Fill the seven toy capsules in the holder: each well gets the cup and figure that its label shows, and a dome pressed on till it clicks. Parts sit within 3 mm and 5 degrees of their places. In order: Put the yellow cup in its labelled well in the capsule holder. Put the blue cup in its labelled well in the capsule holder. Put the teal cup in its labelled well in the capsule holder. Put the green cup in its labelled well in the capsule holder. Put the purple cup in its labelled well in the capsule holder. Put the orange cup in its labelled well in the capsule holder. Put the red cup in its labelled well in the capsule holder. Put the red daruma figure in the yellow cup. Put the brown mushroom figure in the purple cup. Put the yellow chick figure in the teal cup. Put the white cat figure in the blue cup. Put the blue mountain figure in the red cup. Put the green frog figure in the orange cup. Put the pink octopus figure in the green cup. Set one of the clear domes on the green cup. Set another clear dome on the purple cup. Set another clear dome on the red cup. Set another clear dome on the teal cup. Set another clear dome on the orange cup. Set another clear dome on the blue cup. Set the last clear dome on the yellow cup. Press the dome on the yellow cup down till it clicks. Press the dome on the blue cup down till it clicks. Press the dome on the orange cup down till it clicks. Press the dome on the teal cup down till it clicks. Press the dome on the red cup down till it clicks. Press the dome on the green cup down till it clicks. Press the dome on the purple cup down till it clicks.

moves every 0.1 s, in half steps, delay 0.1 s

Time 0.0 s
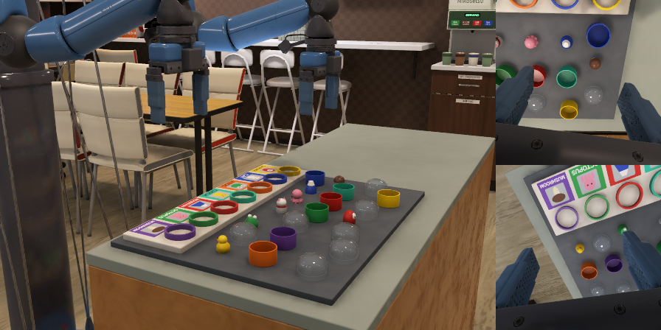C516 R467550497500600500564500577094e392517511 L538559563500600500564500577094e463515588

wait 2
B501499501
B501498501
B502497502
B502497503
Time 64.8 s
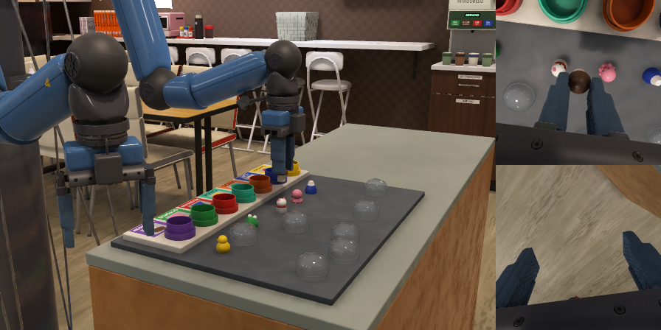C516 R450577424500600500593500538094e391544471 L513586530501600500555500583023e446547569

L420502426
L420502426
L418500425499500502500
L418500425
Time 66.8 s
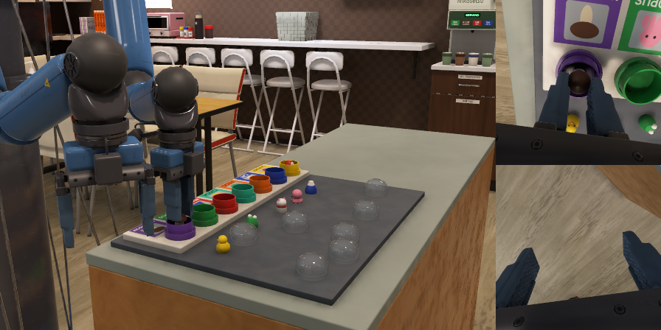C516 R450577424500600500593500538094e391544471 L466594487500600500555500583023e434547560

L500502500
hold
hold
hold
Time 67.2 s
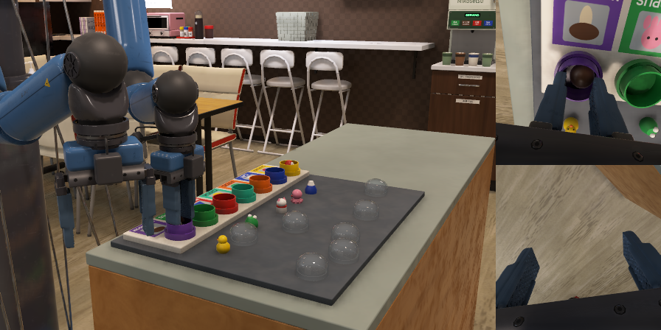C516 R450577424500600500593500538094e391544471 L466595487500600500555500583028e434547560

hold
hold
hold
L500492500
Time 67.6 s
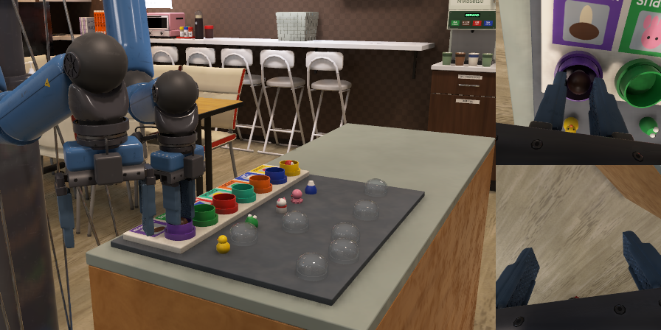C516 R450577424500600500593500538094e391544471 L466595487500600500555500583028e434547560

L498486499
L493488489
L489494482
L489498482
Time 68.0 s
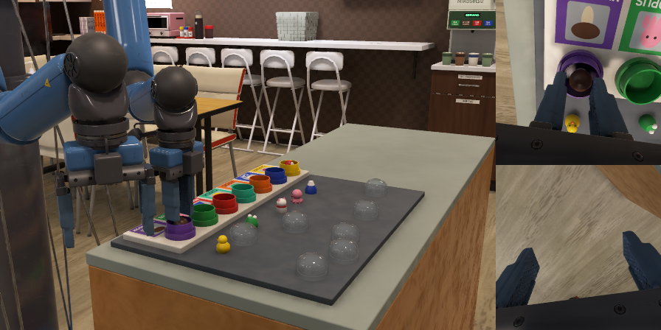C516 R450577424500600500593500538094e391544471 L465593486500600500555500583028e434547559

L492500487
L496504494
L500506500
L500504500
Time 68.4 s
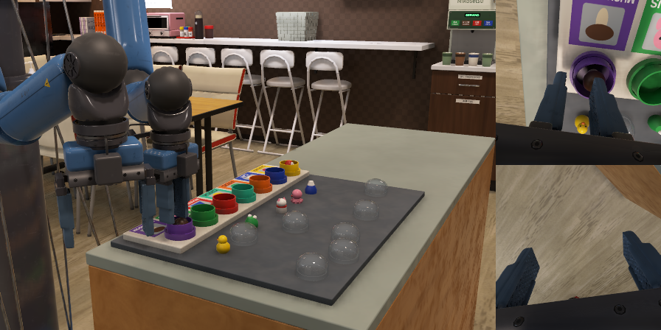C516 R450577424500600500593500538094e391544471 L464594483500600500555500583028e435546557

L500504500
hold
L497502501
L495502502
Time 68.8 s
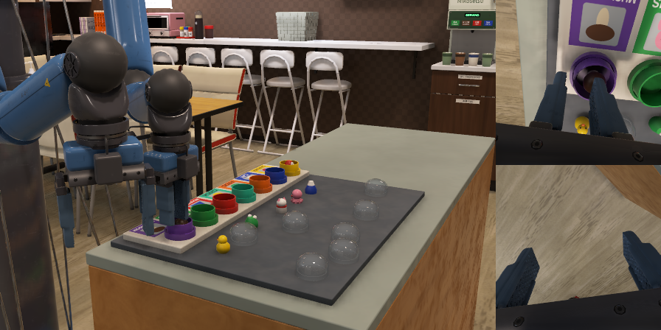C516 R450577424500600500593500538094e391544471 L464594483500600500555500583028e435546557

L495502502
hold
hold
L497496501
L501492503
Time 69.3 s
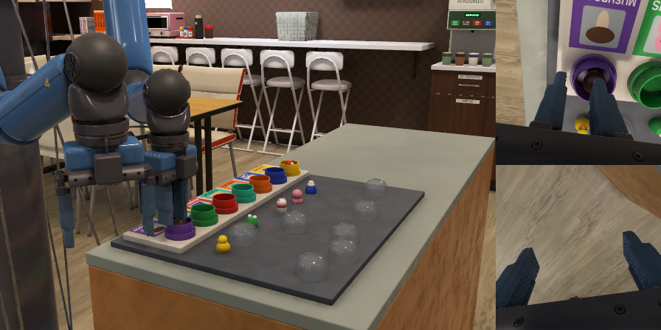C516 R450577424500600500593500538094e391544471 L463594483500600500555500583028e434546557

L510492514
L518494527
L514496522
L504498508
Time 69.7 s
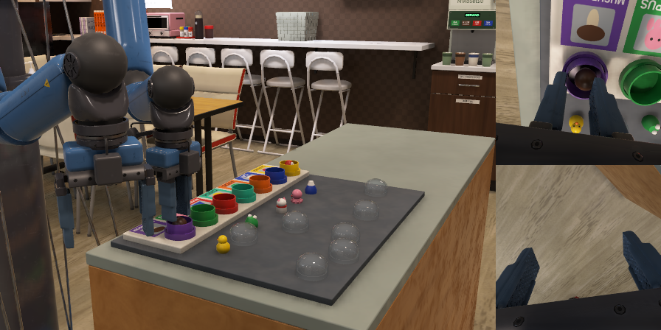C516 R450577424500600500593500538094e391544471 L465593487500600500555500583028e434547560

hold
hold
hold
hold
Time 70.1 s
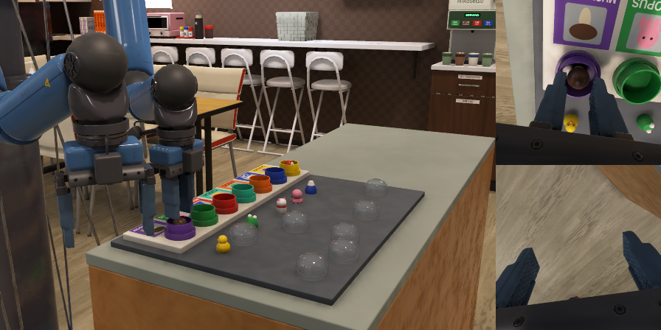C516 R450577424500600500593500538094e391544471 L465593488500600500555500583028e434547560

L523500489500500500497
L547500474500500500496
L568502462
L579504455
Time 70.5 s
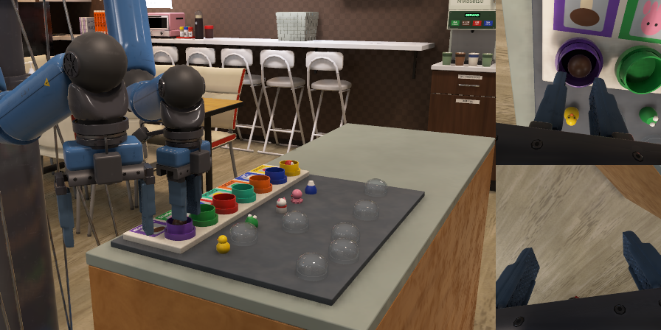C516 R450577424500600500593500538094e391544471 L470593485500600500555500583028e437546556

L572510457
L555516468
L530510485499500497500
hold
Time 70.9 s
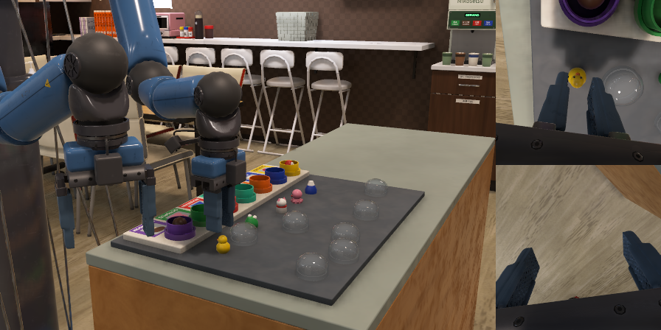C516 R450577424500600500593500538094e391544471 L486595476499600500555500583024e446540545

hold
L498500499500500500503
hold
hold
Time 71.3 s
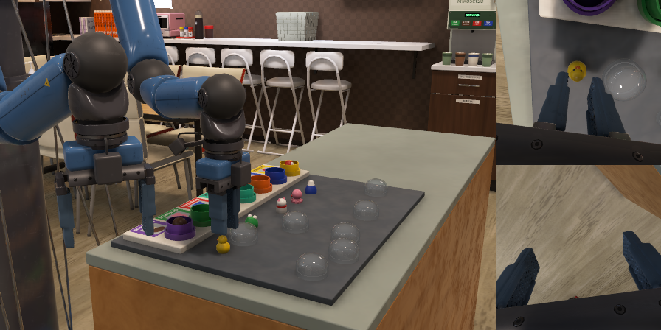C516 R450577424500600500593500538094e391544471 L487596476500600500555500583024e447539545

L498502499
L496506501
L497516501
L500524500500500500497
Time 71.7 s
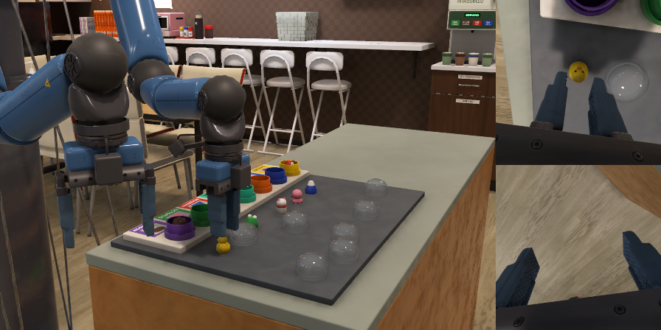C516 R450577424500600500593500538094e391544471 L486597475500600500555500583027e446540545

L500518500
hold
hold
L500500500500500500496
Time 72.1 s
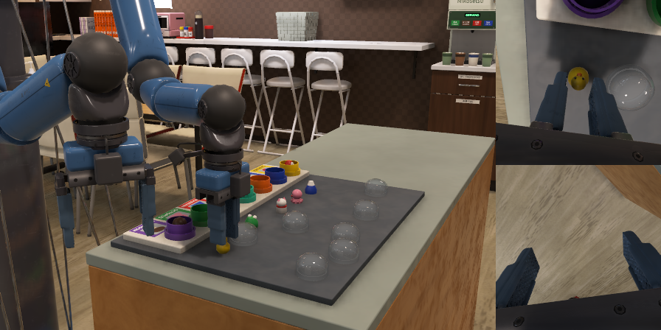C516 R450577424500600500593500538094e391544471 L486600475500600500555500583027e446539545

hold
L500500500500500500497
hold
L500498500500500500497
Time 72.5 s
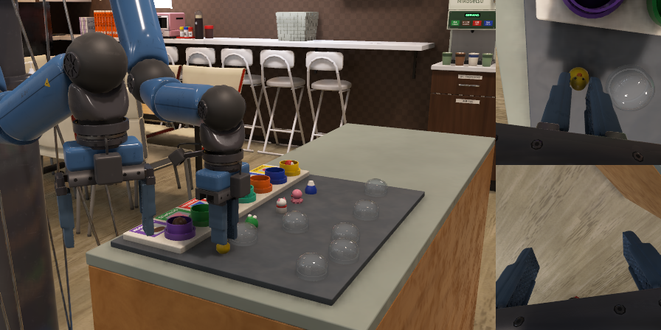C516 R450577424500600500593500538094e391544471 L486600475500600500555500583020e446539544

hold
L500500500500500500497
hold
L500496500
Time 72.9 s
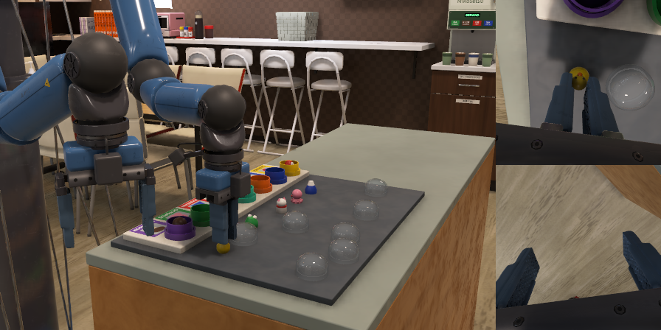C516 R450577424500600500593500538094e391544471 L486600475500600500555500583016e446539544

L500474500
L500452506
L503446535500500500496
L508452568500500500509
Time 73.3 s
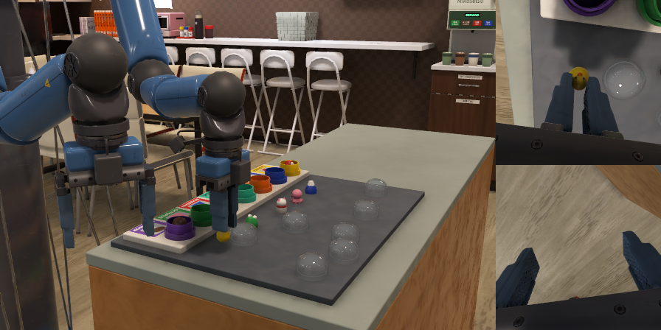C516 R450577424500600500593500538094e391544471 L487593476500600500555500583015e446540545

L511468591
L514482602
L513492604
L514498602
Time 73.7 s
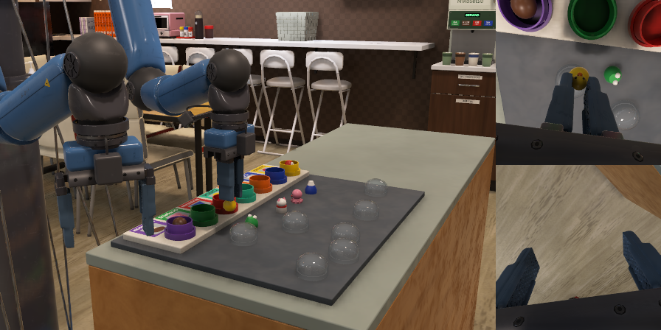C516 R450577424500600500593500538094e391544471 L489587496500600499555501583016e443545557

L514500602501500498500
L513502604
L513504604
L515504600
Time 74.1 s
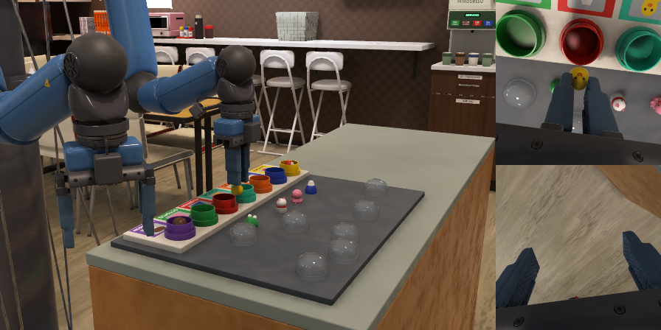C516 R450577424500600500593500538094e391544471 L492587519501600499555501583016e436549571

L511508586
L509512566
L505508535
L501502511
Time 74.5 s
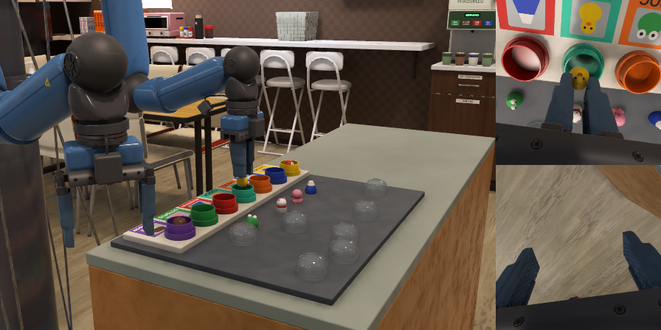C516 R450577424500600500593500538094e391544471 L494589536500600499555501583016e430550578

hold
hold
L500514500
L500526500
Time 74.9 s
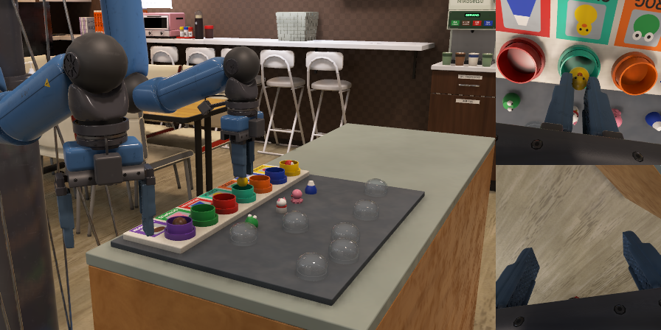C516 R450577424500600500593500538094e391544471 L495589536501600500555500583016e429550579

L500526500
L500522500
L500514500
L500506500500500500510
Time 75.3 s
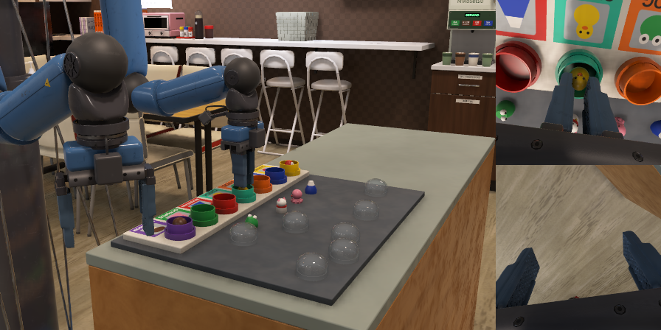C516 R450577424500600500593500538094e391544471 L495595536500600500555500583016e428550579

L500502500500500500505
hold
hold
hold
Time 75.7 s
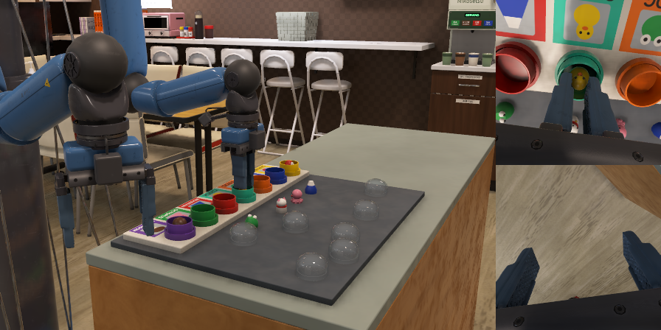C516 R450577424500600500593500538094e391544471 L495595536501600500555500583021e428550579

hold
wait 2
L499492502
L498484499
L497488490
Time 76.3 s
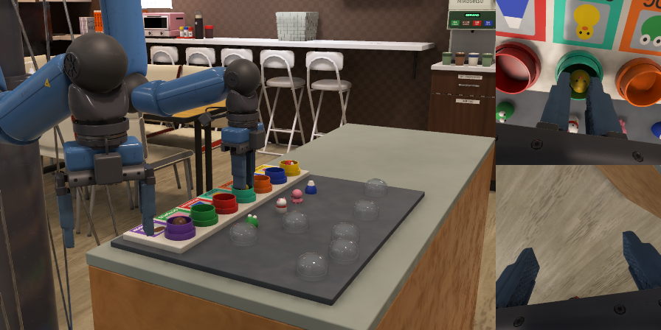C516 R450577424500600500593500538094e391544471 L495595536501600500555500583021e428550579

L495496484
L494500485
L495500490
L498502495
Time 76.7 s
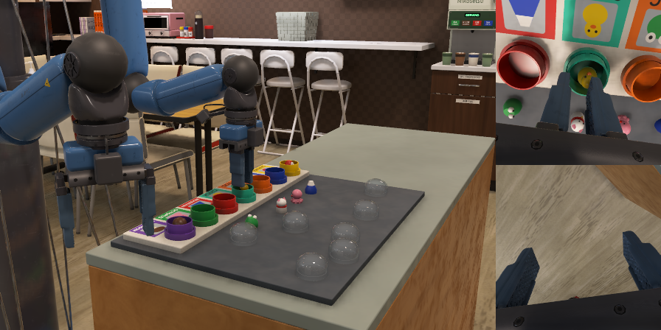C516 R450577424500600500593500538094e391544471 L494593534501600500555500583021e429550579

L500504500499500502500
L500504500
L500504500
L497504501
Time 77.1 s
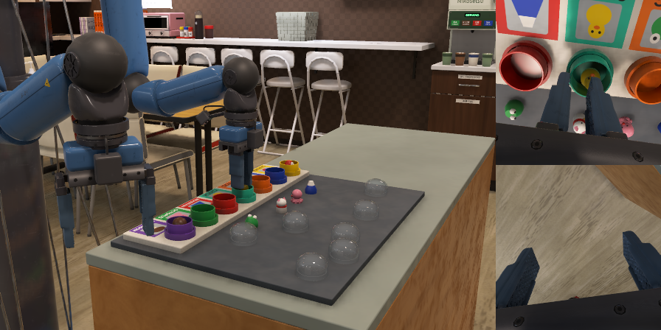C516 R450577424500600500593500538094e391544471 L493594533500600499555501583021e429550578

hold
L495502502
L493502502
hold
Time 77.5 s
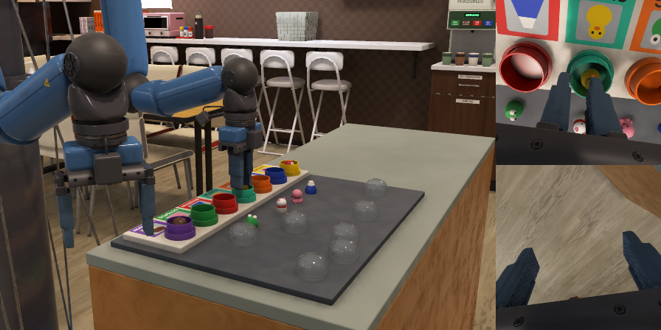C516 R450577424500600500593500538094e391544471 L493594533500600499555500583021e429550579

L495502502
hold
hold
L498498499
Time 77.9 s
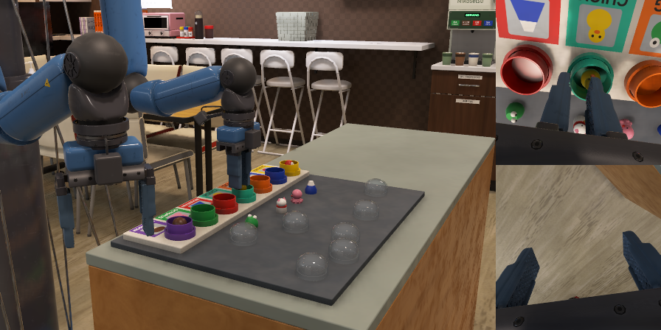C516 R450577424500600500593500538094e391544471 L492594534500600499555500583021e428550579

L499492502
L506490513
L514494522
L511498517
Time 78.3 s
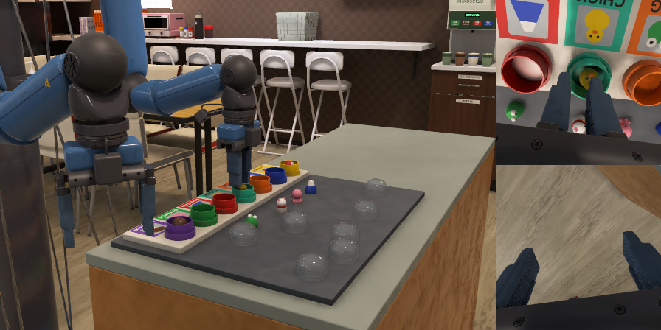C516 R450577424500600500593500538094e391544471 L493593535500600499555501583021e428550579

hold
hold
hold
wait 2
L496500492
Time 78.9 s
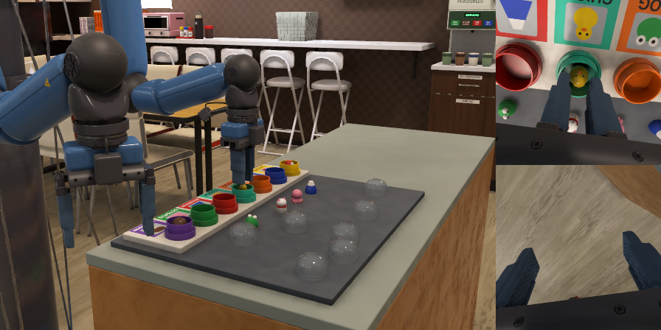C516 R450577424500600500593500538094e391544471 L494593537500600499555501583021e428550579

L491502482
L493502483503500499500
L495502490
L498502495
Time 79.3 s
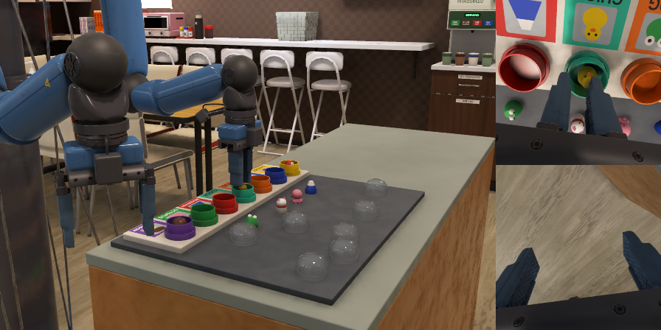C516 R450577424500600500593500538094e391544471 L493593534500600500555500583021e429550579

L498504499
L500506500
L499506502
hold
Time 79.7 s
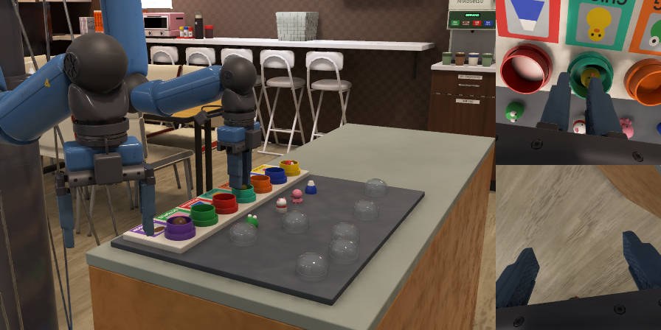C516 R450577424500600500593500538094e391544471 L493594533500600501555499583021e429550579

L497502501
hold
L496502501
hold
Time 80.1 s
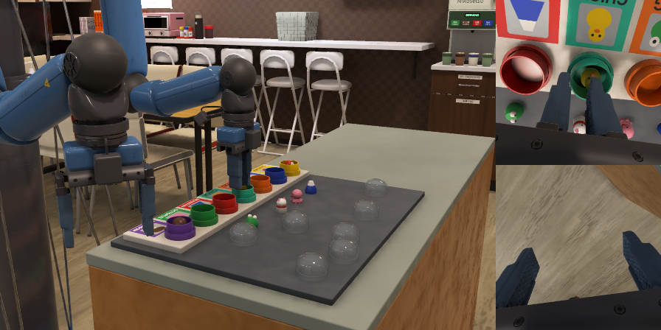C516 R450577424500600500593500538094e391544471 L493594533501600501555499583021e428550579

hold
L499498502
L501492503
L508490513
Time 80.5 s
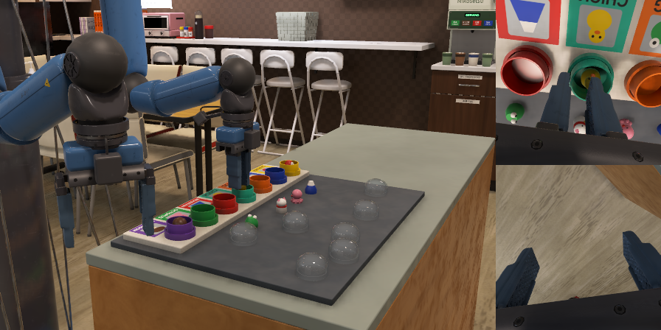C516 R450577424500600500593500538094e391544471 L492594533500600501555499583021e428550579

L514494522
L509498516
hold
hold
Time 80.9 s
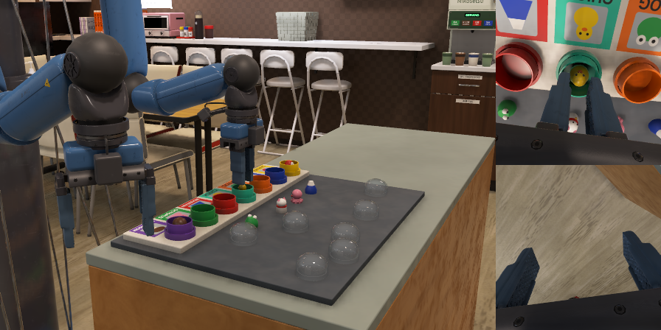C516 R450577424500600500593500538094e391544471 L494593537500600500555500583021e428550579

hold
L523500489500500500510
L549500474
L570502462
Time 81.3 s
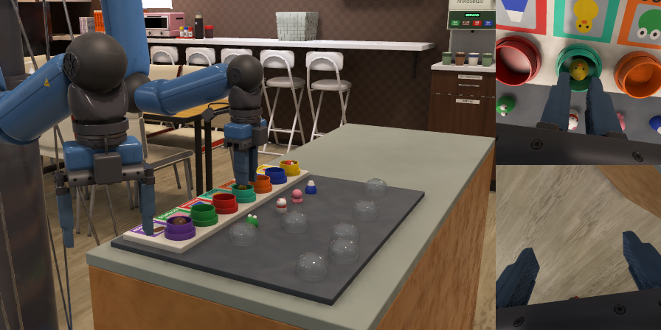C516 R450577424500600500593500538094e391544471 L498593535500600500555499583021e430550578

L580506457498500499500
L574510462
L557514469
L529510482
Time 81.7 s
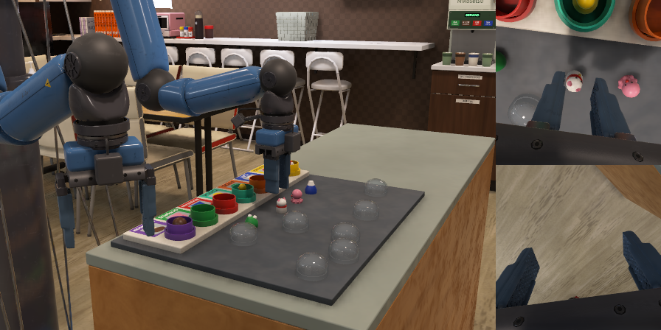C516 R450577424500600500593500538094e391544471 L514595526500600500555500583031e445547569

hold
hold
hold
L496504499
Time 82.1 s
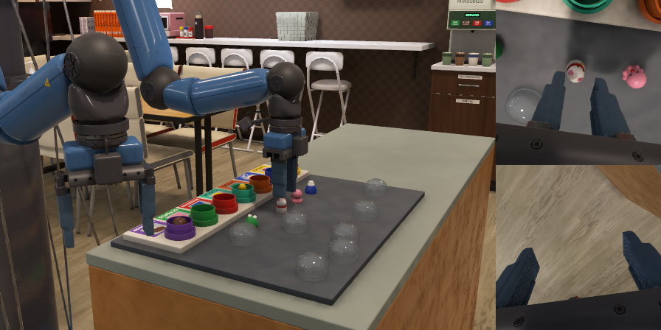C516 R450577424500600500593500538094e391544471 L516596525500600500555500583031e448546567

L495508496500498500500
L495518496
L496526499500500500497
L497520501500500500496
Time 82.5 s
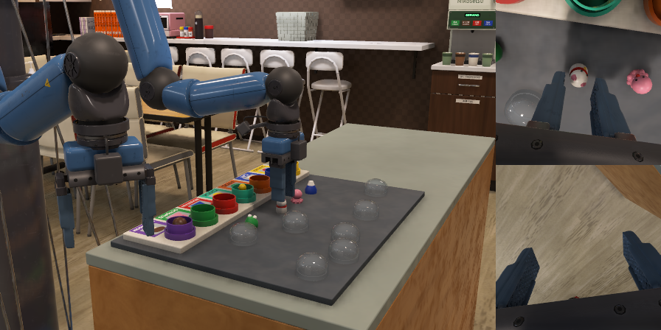C516 R450577424500600500593500538094e391544471 L515599524500600500555500584031e448546567

hold
L500500500500500500497
hold
L500500500500500500497
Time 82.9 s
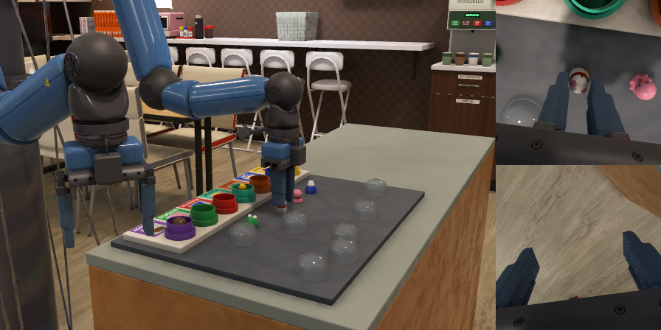C516 R450577424500600500593500538094e391544471 L515600524500600500555500584024e447546567

hold
L500500500500500500497
hold
hold
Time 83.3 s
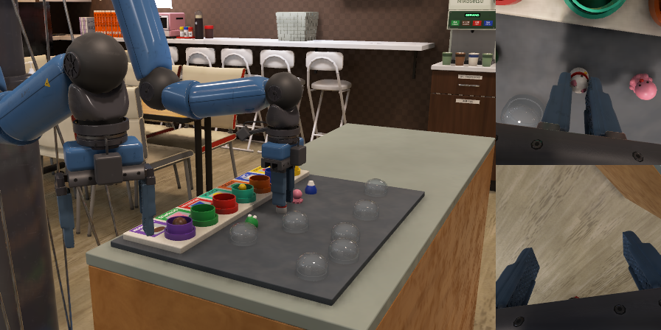C516 R450577424500600500593500538094e391544471 L515601524500600500555500584019e447546567

L499472508
L499448521
L499442552
L497450583
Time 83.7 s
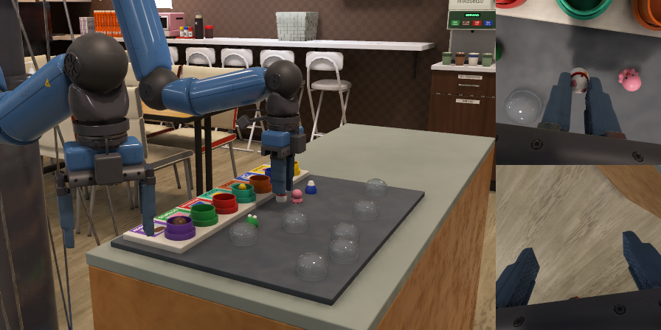C516 R450577424500600500593500538094e391544471 L515593528500600500555500584019e447546568

L496468600
L497486609
L496496611501502503500
L497502609
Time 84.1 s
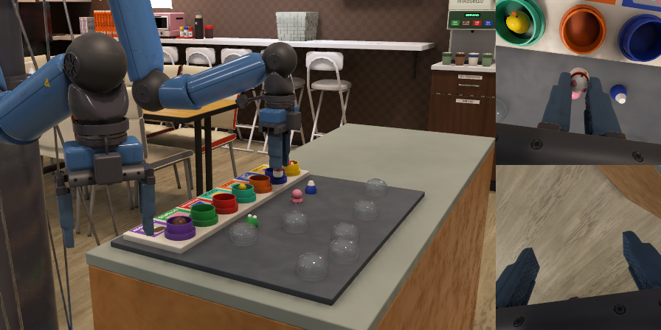C516 R450577424500600500593500538094e391544471 L514587550500600499555501584019e442548575

L498508594
L496514573
L499508540
L499502515
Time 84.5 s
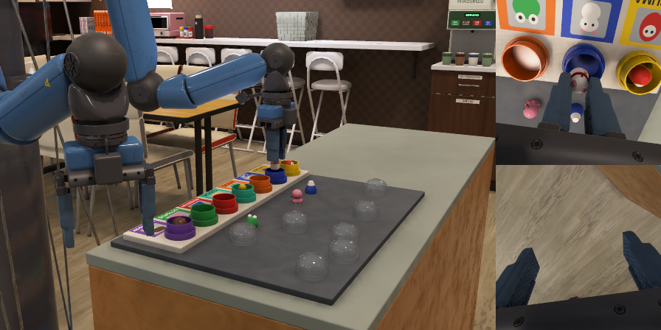C516 R450577424500600500593500538094e391544471 L514589569499600499555501583019e437549580

hold
hold
L501514498
L501526498
